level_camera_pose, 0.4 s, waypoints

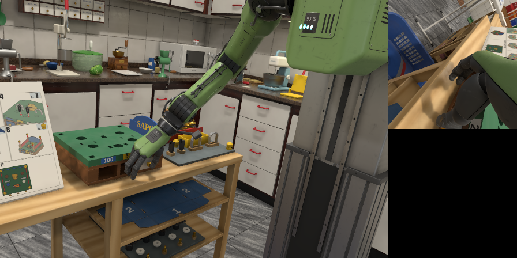R -112 393 854, -25 92 30, -63 8 -78, 68, tips 16 5 124, 24 88 125, 6 88 125, -10 41 66. Base. Camera 1225, 3 28 96, 99 -12 0
R472598463475592530437508422068t500500500i500500500m500500500r500500500 B500500500

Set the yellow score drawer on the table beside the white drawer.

R474590463476592531439510422068t499500500
